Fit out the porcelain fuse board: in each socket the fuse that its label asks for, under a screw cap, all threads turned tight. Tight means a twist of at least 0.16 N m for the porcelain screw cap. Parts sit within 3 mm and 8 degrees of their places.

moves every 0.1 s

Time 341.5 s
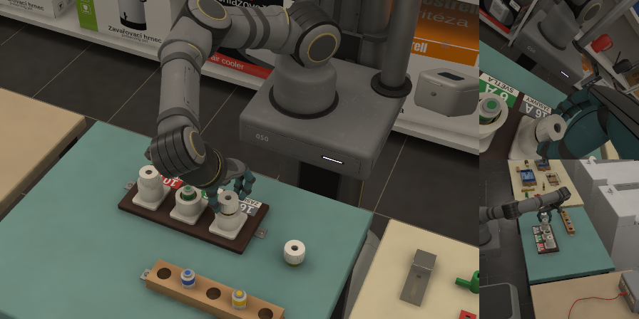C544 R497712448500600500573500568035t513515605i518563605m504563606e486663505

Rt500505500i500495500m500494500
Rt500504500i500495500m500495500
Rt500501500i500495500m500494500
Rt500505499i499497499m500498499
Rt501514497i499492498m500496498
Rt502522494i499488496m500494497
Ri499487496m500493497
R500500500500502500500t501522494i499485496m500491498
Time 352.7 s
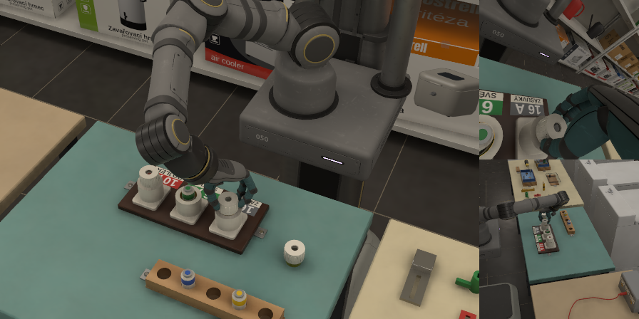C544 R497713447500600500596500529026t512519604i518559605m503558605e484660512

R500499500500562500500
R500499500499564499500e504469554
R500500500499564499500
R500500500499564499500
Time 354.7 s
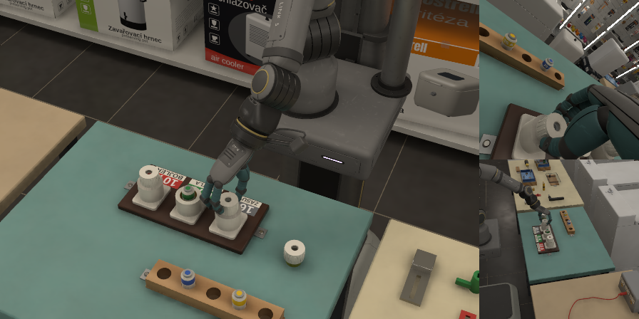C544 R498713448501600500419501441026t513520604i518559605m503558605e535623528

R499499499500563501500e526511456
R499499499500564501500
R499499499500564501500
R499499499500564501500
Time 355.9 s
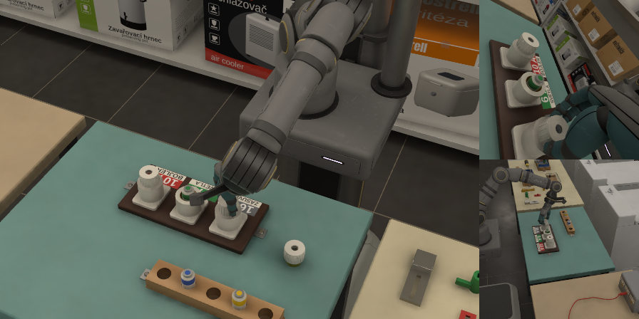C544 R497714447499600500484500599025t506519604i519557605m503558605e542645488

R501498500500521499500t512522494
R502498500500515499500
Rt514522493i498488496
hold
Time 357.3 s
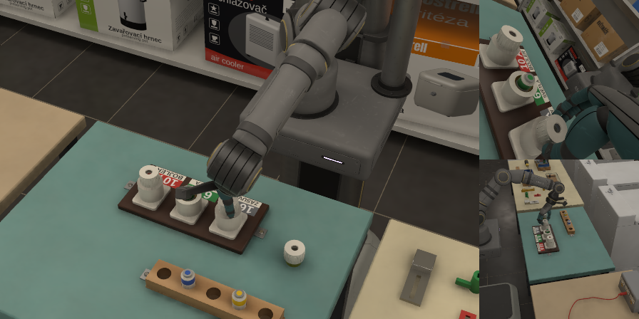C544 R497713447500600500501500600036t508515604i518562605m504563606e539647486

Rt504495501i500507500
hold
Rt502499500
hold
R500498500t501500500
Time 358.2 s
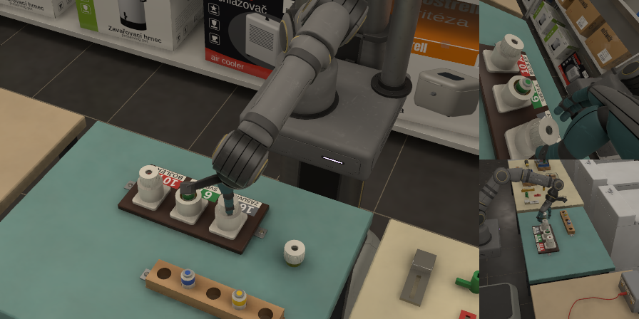C544 R498708447500600500490500600047t512510604i518570605m504569605e540645487

R516473490500458500500
R523482485500450500500
R527490483500446500500
R527496483500445500500
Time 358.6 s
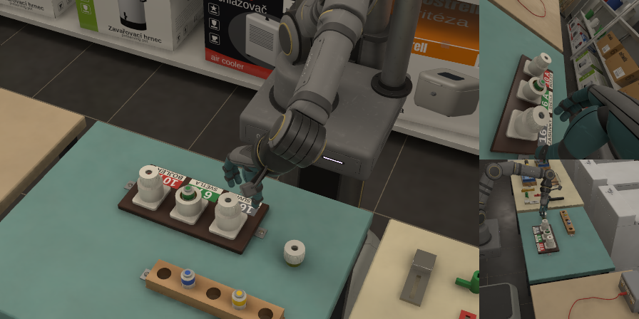C544 R505702442500600500436500577047t512510604i518570605m504569605e546638495

R526499483500444500500
R526500483500444500500
R526500483500445500500
R526501483500445500500
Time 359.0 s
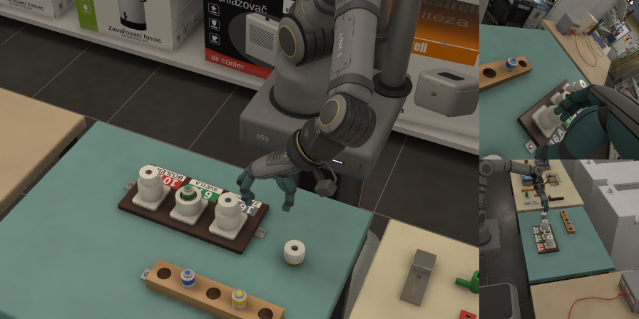C544 R515702436500600500402500520047t512510604i518570605m504569605e549631506

R526502483500445500500
R525509484500445500500
R523518485499446500500
R518525489499453500500
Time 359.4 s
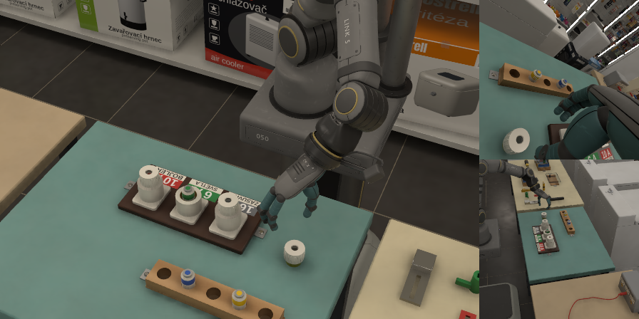C544 R524706430499600500410500456047t512510604i518570605m504569605e546627515

R510526493499466499500
R504520497500480499500
R500511499500491499500
hold
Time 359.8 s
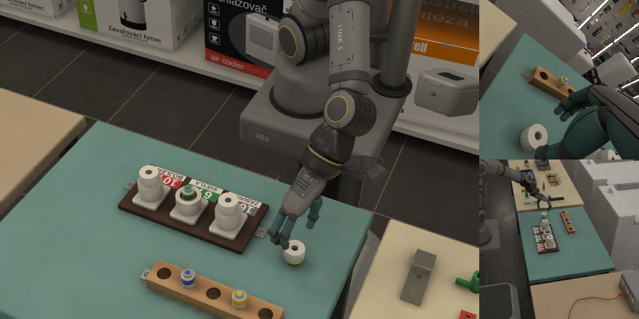C544 R526712429500600500424500435047t512510604i518570605m504569605e545626516

hold
R499500500
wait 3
R498500500
hold
hold
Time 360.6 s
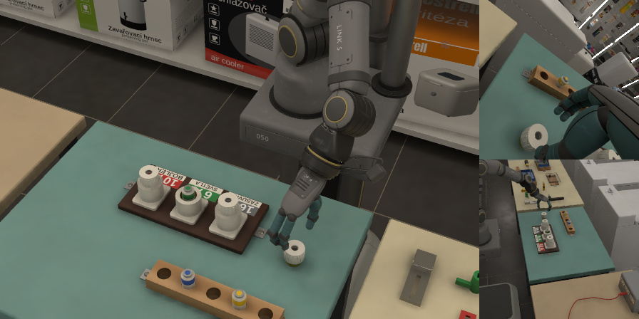C544 R526712429500600500424500435047t512510604i518570605m504569605e545626516

R498507500
R498514500
R498522500
R499525500
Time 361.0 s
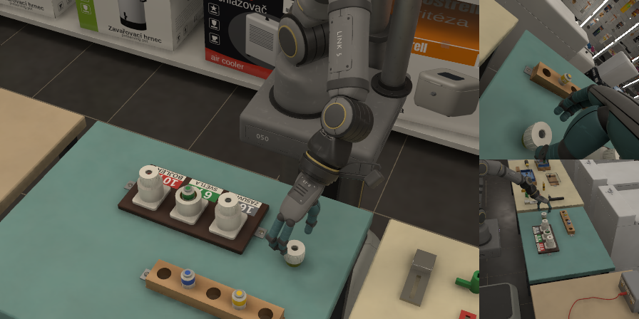C544 R525716429500600500424500435047t512510604i518570605m504569605e546627514

R499523500
R499518500
R499510500
hold
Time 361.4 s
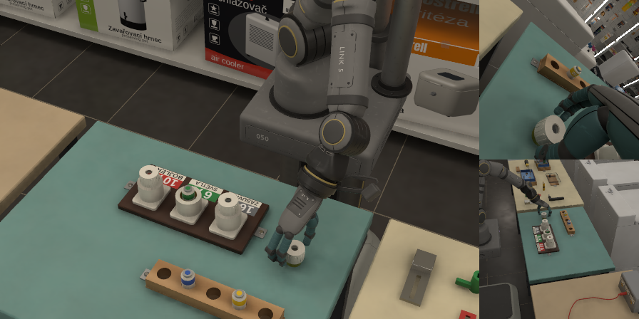C544 R525723429500600500424500435047t512510604i518570605m504569605e548629511

R499501500
hold
hold
R500500500t500505500i500495500m500495500
hold
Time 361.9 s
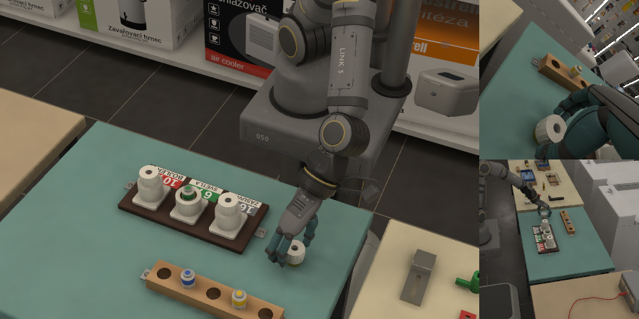C544 R525723429500600500424500435045t512510605i518569605m504568605e548629511

R501499500t500505500i500495500m500495500
Rt500504500i500495500m500495500
Rt500504500i500495500m500495500
R499500500t500504500i500495500m500495500
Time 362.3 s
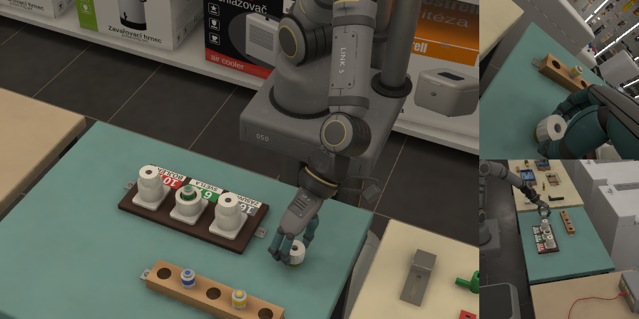C544 R526723429500600500424500435032t513516605i518561605m504560605e548629511

Rt500504500i500495500m500495500
Rt500499500i500495500m500495500
Rt501507499i500495499m500499500
Rt501517496i500492497m500497498
Rt502525493i499489496m500496498
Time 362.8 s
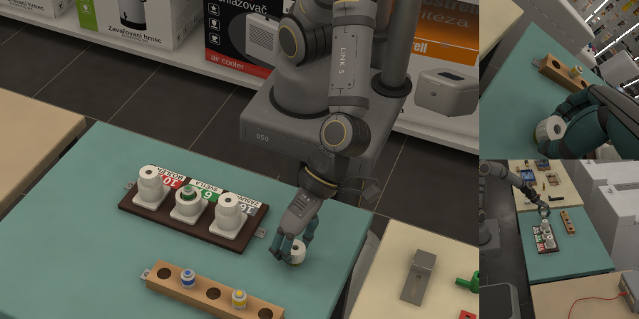C544 R525723429500600500424500435028t513517605i518558605m504558605e548629511

R499499500t502522494i499488497m500494498
R499491500500498500500t501515497i499490498m500494499
R499482500500494500500
R498468501500481500500m500494498
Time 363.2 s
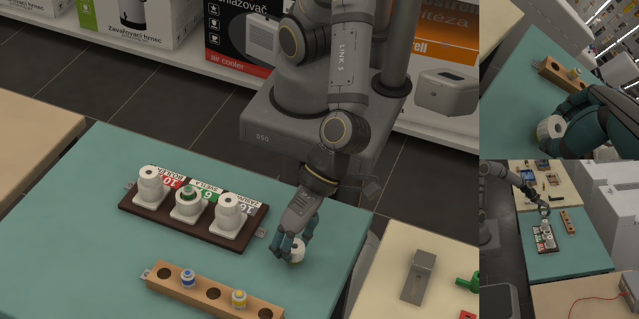C544 R525721429500600500425500433027t513519604i518559605m503558605e547628512

R496459502500469500500t501515496
R492460504500462500500
R489467506500463500500t501516496i500489497
R487473507500464500500t501520495i500487497m501493498
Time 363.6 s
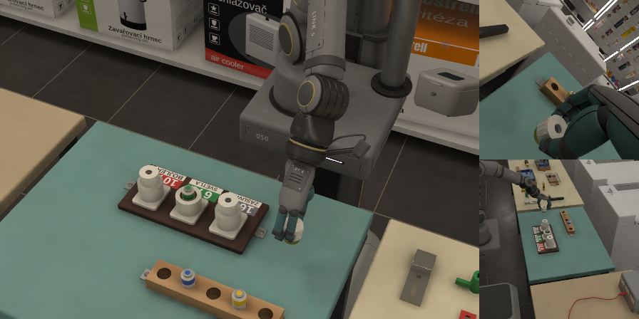C544 R524708430500600501456501410027t513519604i518558605m503558605e538624524

R485479508500466500500t502522494i499486496
R483484509500466500500t501519495i499487497
R483487509500467500500t502521494i499486496
R481490510500464500500m500492497
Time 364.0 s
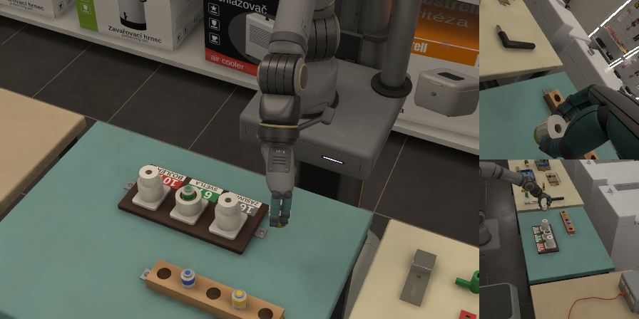C544 R518702434500600501495501400026t513519604i518558606m503558605e535623528

R477492512499458500500
R473494514499451499500
R470495515499447499500
R469497516499445499500
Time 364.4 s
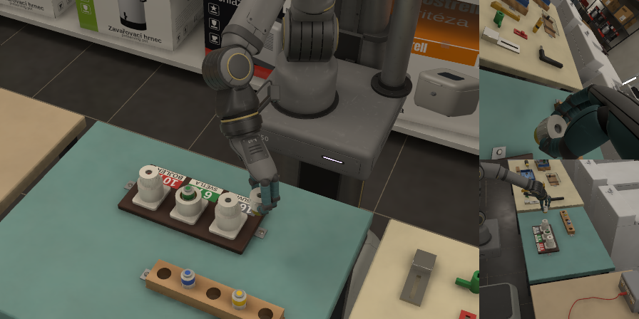C544 R511700438500600501539501408026t513519604i518558605m503558605e533624522

R469500517499445500500e484518453
R469501518500445500500
R468500519500445500500
R467500520500445500500
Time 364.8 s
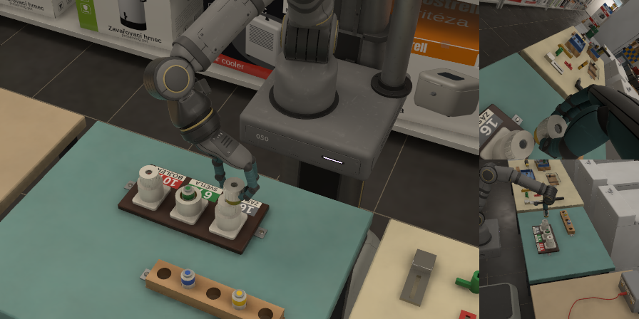C544 R499700444499600500591500459026t513519604i518558605m503558605e526631507

R465500521501445499500
R464501522501446499500
R461502523501448499500
R464505521500455500500e473520491
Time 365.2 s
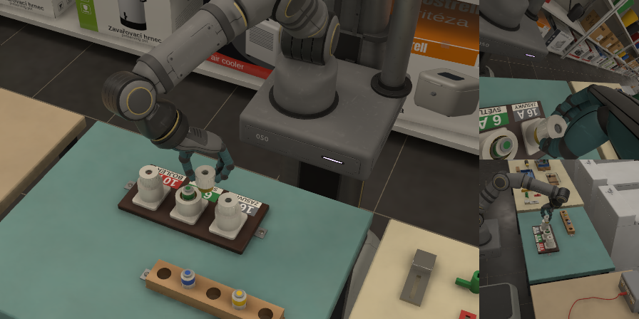C544 R486700452500600500597500522026t513519604i518558605m503558605e516641497

R474510515500467500500e478513498
R485512509500479500500e485507502
R494509503t501516496i499489497m501494498
Rt501515496i499490497m501495498
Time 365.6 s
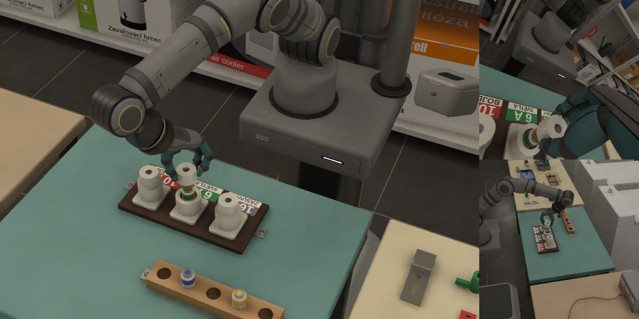C544 R479704456501600500586499552026t513519605i518558605m503558605e510644496

R500501500
R500500500500500501500
hold
R500499500
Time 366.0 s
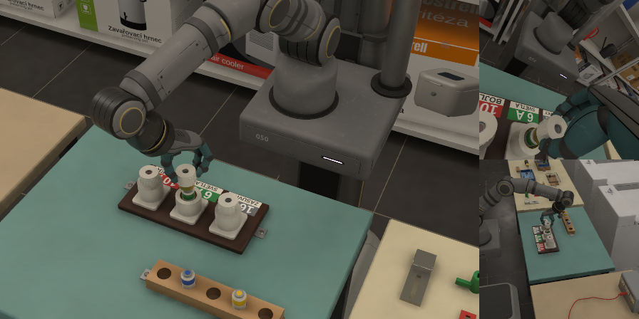C544 R479704456500600500585500552027t512519604i518558605m504558605e510644496

R500501501
R500507502
R501513502
R501516501e495501502
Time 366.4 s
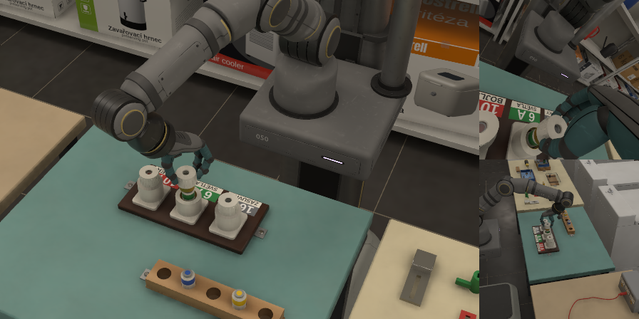C544 R480706456500600500585500552027t512519604i518558605m504558605e510644496

R500516500e494502502
R500513500
R499510500
R500505500
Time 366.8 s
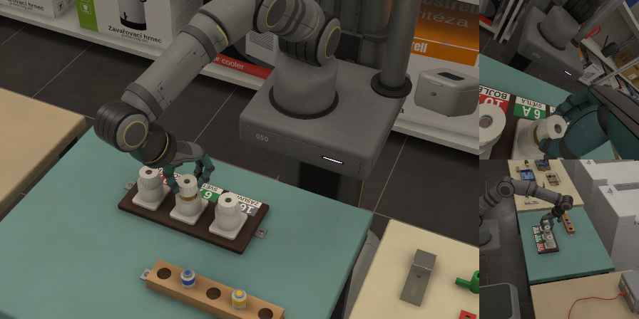C544 R480711456500600500585500552027t512519604i518558605m504558605e509645497

hold
Rt501518495i499489497m500494498
Rt502520494i499488496
Rt502522494i499486496m501493498
R500500500500503500500
R500500500500509500500
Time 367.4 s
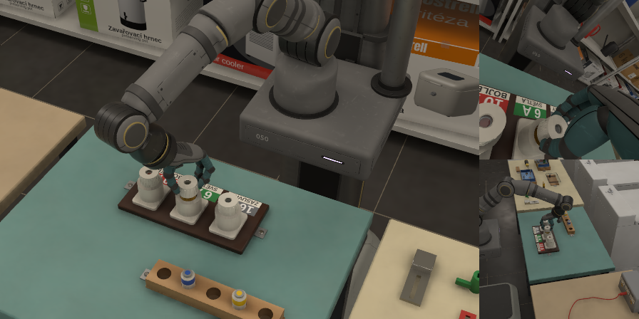C544 R480711456500600500586500552026t512519604i517558605m504558605e509645497

R500501500500519500500
R500501500500531500500
R500501500500543500500
R500501500500554500500
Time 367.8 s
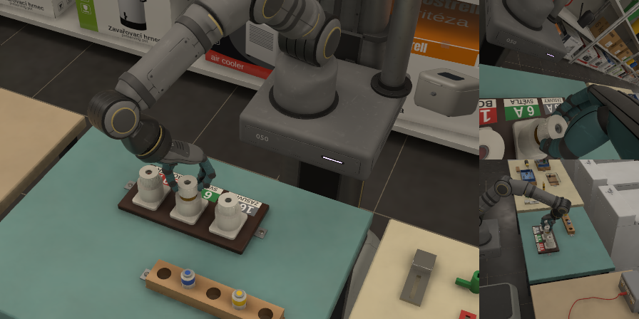C544 R480711456500600500599500515026t512519604i517558605m504558605e508643500

R501501500500561500500
R501501500500564500500
R500501499499565500500
R500501499499566499500
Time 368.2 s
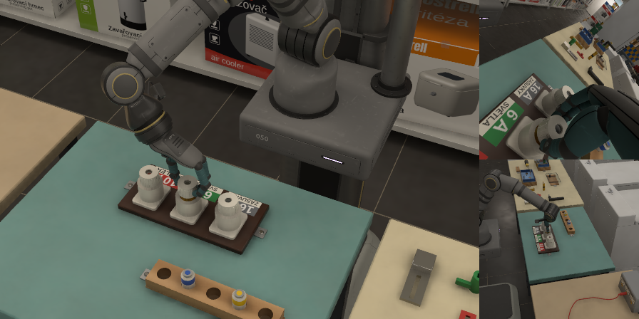C544 R480711456499600500582501443026t512519604i517558605m504558605e513634510

R500501499499566499500
R500501499500565499500
R500501499500565500500
R499501499500564500500
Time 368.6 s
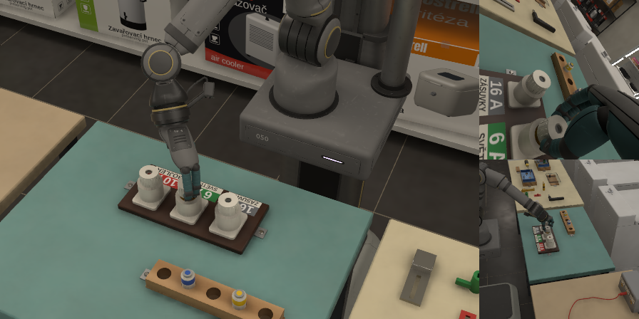C544 R481712456500600500517500401026t512519604i518558605m504558605e524626522

R499501499500560500500
R499501499500548500500
R499501499500536500500
R499501500500529500500t504521494
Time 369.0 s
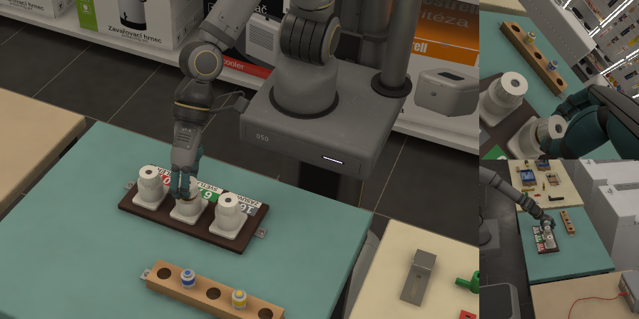C544 R480712456500600500462500408026t511519604i518558605m504558605e531623530

R499501500500526500500
R499501499500526500500
R499501499501526500500
R500501499501526500500
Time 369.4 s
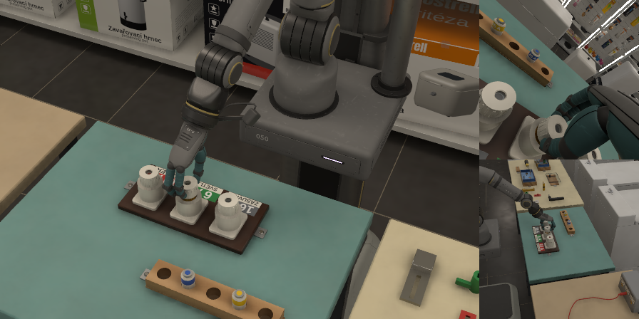C544 R480712455501600500435500424026t512519604i518558605m504559605e533623532

R499501499501526501500
R499501499501526501500
R498501500501533501500
R498501500501546501500
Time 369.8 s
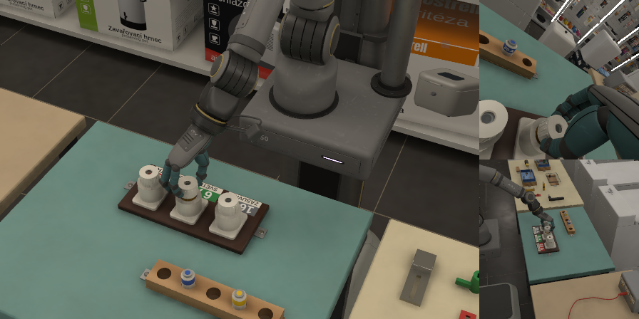C544 R480712455501600500413501451026t512519604i518558605m504559605e533623530

R497501500501557501500
R497501500501563501500
R498501500501565501500
R498501500501565501500
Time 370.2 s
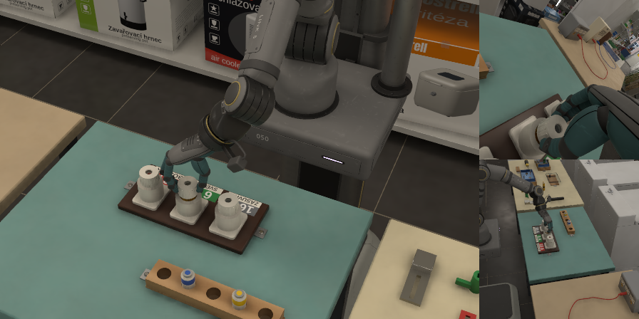C544 R480712455500600499403501523026t512519604i518558605m504558605e531626518

R498501500501565501500
R498501501501565500500
R498501501501565500500
R499501501501565499500
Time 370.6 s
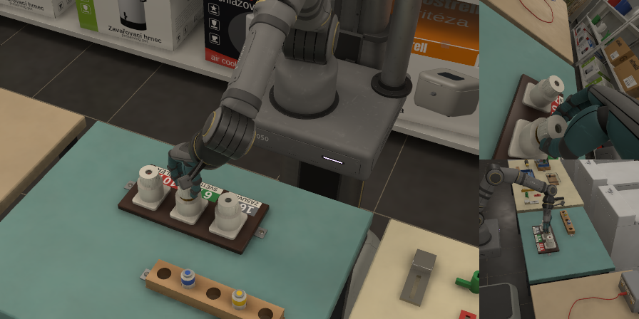C544 R479712456500600499447501585026t512519604i517558605m504558605e526633503

R499501501501562499500
R499500501501556499500
R499500501501545499500
R499500501501533499500
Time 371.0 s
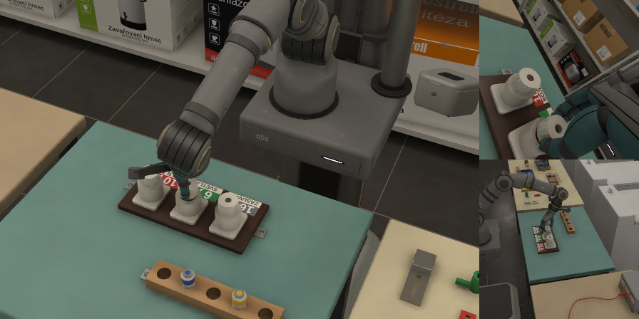C544 R479712456500600500507501600026t512519604i518558605m504558605e520642494

R499500500501521499500
hold
R499500500500504500500
hold
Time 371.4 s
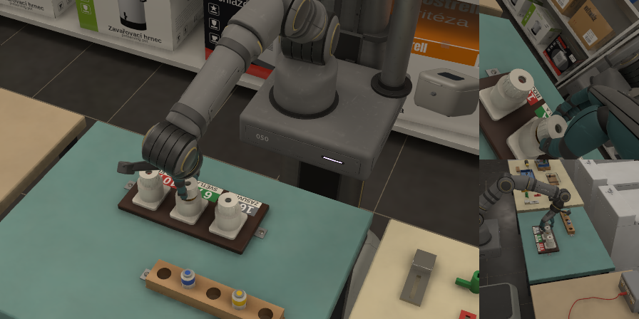C544 R479712456500600500521500598026t512519604i518558605m504558605e518644493

Rt504515496i499490497m500494498
Rt504517495i499489497m500493498
Rt502509498i500494499m500497499
R499500500500499500500t499500500i500499500m501500500
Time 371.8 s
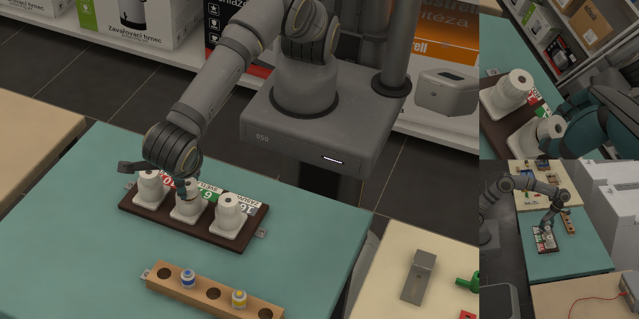C544 R480712456500600500521500598027t513519604i518559605m504559605e518644493

R499500500500497500500t499499500i500501500m500501500
R499500500500495500500t499499500i500501500m500502500
R499500500500489500500t500498500i500502500m500502500
R500500500500482500500t500498500i500502500m500503500
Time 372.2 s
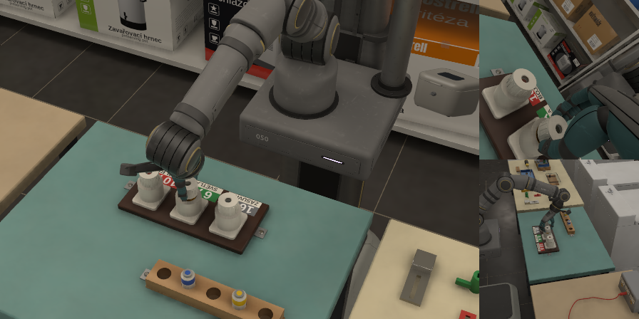C544 R479712456500600500512500599032t512516604i517561606m504561605e518644493

R500500500500471500500t500494500i500506500m500506500
R500500500500460500500t500495500m500505500
R500499500500450500500t500497500
R500499500500441500500
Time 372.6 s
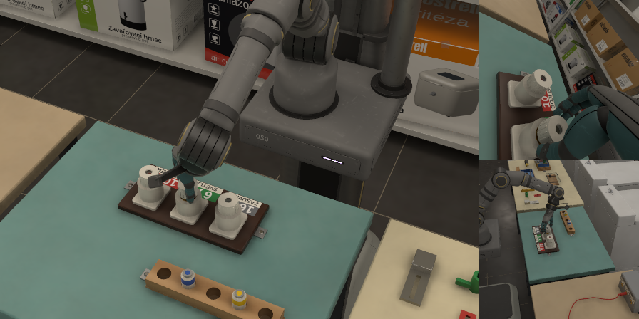C544 R479712456500600500464500593042t512512604i518566606m504567605e523639497

R500499500500435500500
R500499500500433500500
R501499499500432500500
R501499499500432500500
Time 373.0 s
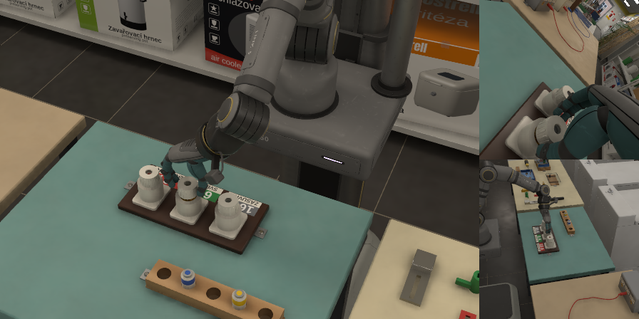C544 R479712456500600500408500539042t512512604i518566606m504567605e529629510

R501499500500432500500
R501500500500432500500
R501500500500438500500
R501500500499450500500
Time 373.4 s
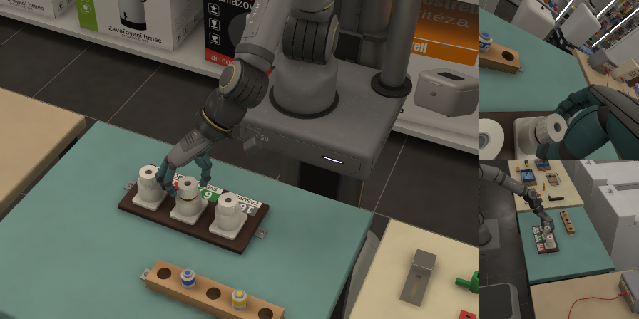C544 R480712456500600501407500462042t512512604i518566606m504567605e532624526

R500500500499461500500
R499500500499466500500
R499500499500468500500
R499499500500471500500
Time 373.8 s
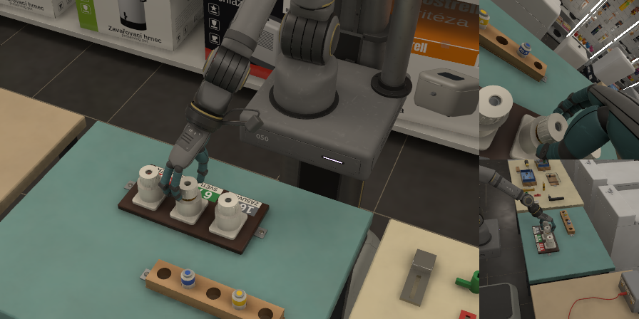C544 R480712456500600500431500428042t512512604i518566606m504567605e533623531

R499499500500473500500
R499499500500474500500
R499500499500473500500
R500500499500472500500
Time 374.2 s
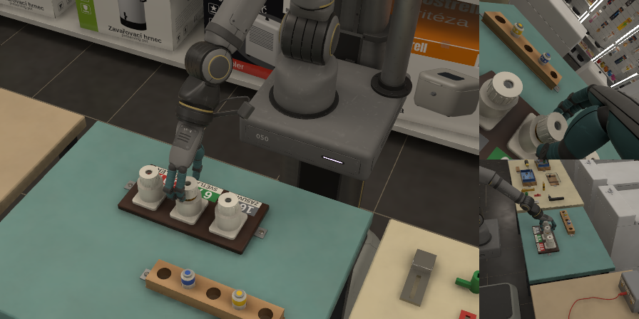C544 R480712456500600501456501410042t512512604i518566606m504567605e532623531

R500500498499463500500
R500499499499453500500
R499499498499442500500
R499499499499436500500
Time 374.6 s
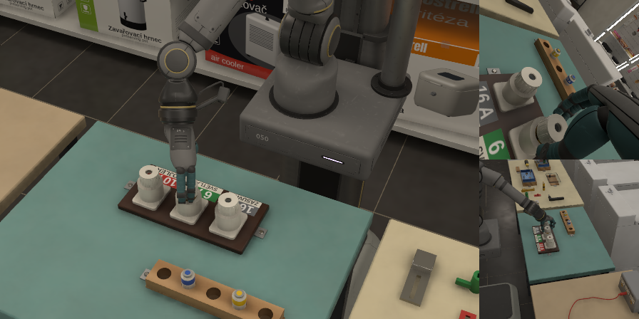C544 R480712456500600501511501401042t512512604i518566606m504567605e527624525

R499499499499432500500
R500500500499431500500
R500500501500431499500
R500500501500432499500
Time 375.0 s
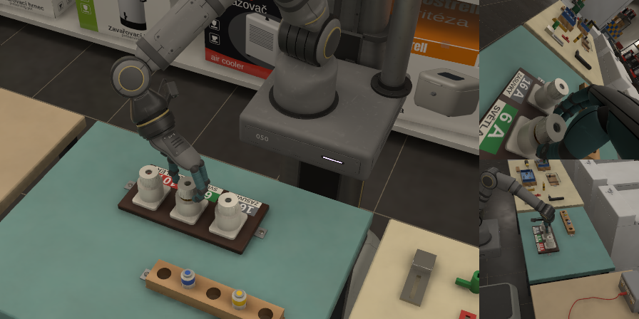C544 R480712456499600500574500433042t512512604i518566606m504567605e516631512

R500500501501432499500
R499500501500432500500
R500500501500436500500e490526471
R500500500500444499500
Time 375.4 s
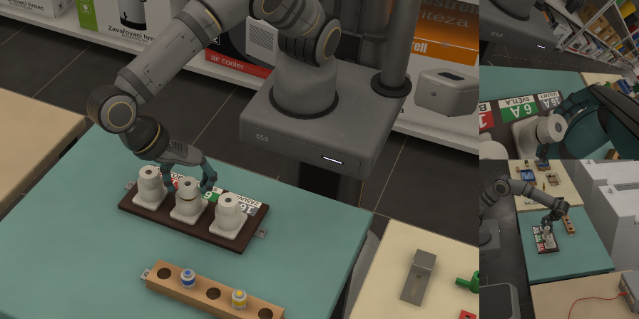C544 R480712456500600499599500517042t512512604i518566606m504567605e509641501

R500499500501456500500
R499500500501469500500
R500499500500481500500
R500500500
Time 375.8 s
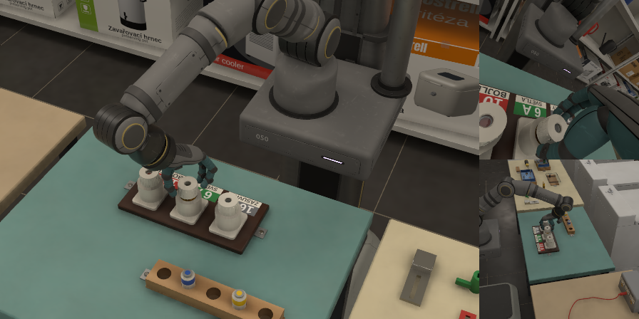C544 R480712456500600500586500551042t512512604i518566606m504567605e509645496

hold
hold
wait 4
R500499501
hold
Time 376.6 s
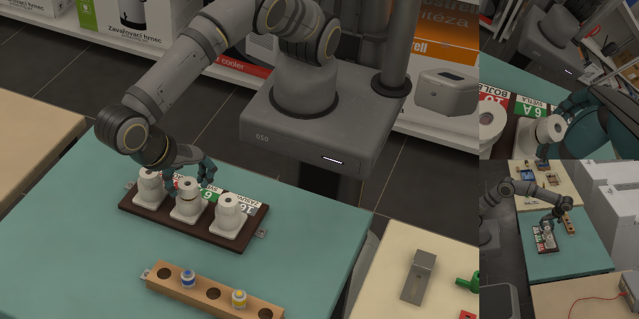C544 R480712456500600500586500552042t512512604i518566606m504567605e509645496

hold
R500500500
hold
Rt501502500i500499500m500499500
Rt501506500i500495500m500495500
R500499499
Rt500505500i500494500m500495500
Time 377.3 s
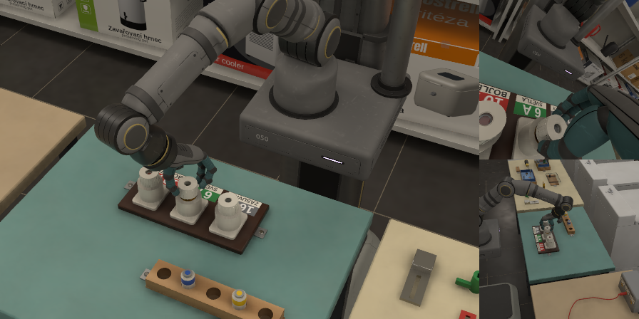C544 R480712456500600500586500552034t513516605i517563606m504563605e509645496

Rt500504500i500494500m500495500
R500500499t500499500i500494500m500495500
Ri500499500m500495500
Rt500502500i500497500m500499500
Rt500512498i500492498m500498499
R499500500t501519495i500487496m500495497
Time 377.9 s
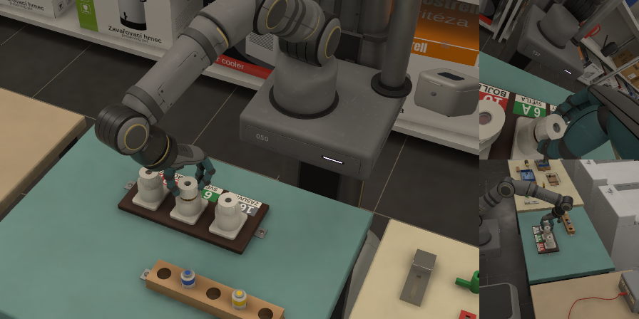C544 R480712456500600500586500552028t513518605i518559606m504558605e509646496

Rt501523494i499484495m500492497
R499500500500504500500i499484495
R500500500500511500500i499484495
R500500500500522500500
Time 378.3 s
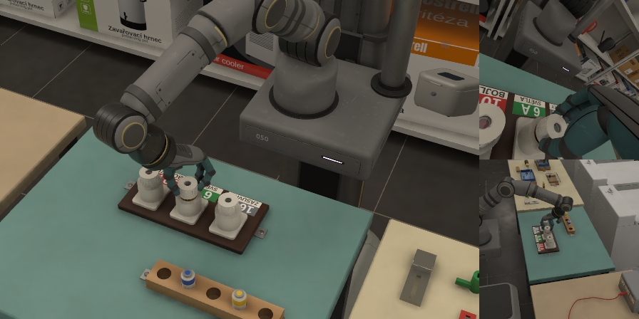C544 R480712456500600500589500545026t513519605i518558605m503558605e509645497

R500500500500535500500
R500500500500547500500
R500500500500556500500
R500500500500561500500e514475525
